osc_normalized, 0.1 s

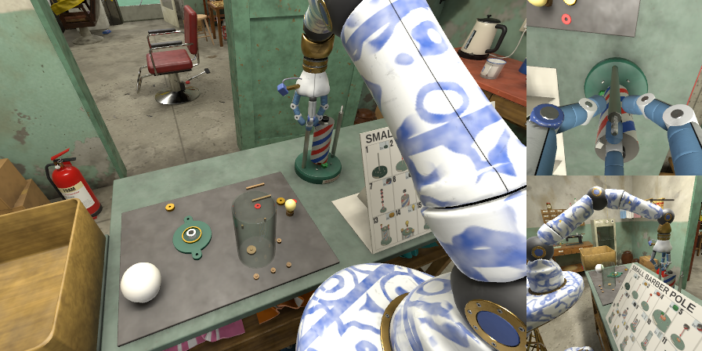R 574 -244 200, -1 0 -100, 76 -65 -1, 19, tips 0 -18 147, 15 9 146, -15 9 147. Base. Camera 113 249 589, 61 -44 -66, -59 -80 -1

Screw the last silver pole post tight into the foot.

[0.002, 0.000, -0.002, -0.001, -0.001, 0.350, 0.73, 0.000, 0.000, 0.000, 0.000, 0.000, 0.000, 0.000, 0.000, 0.000, 0.000, 0.000, 0.000]
